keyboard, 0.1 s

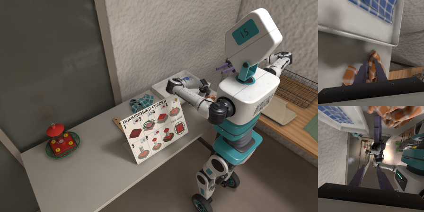R 461 870 1299, -84 0 -54, 54 0 -84, 45. L 377 1088 1243, 28 85 44, 46 -53 71, 26. Base. Camera 1120, 0 69 72, 100 0 0

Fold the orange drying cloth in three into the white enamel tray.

L> d1 w1 x24
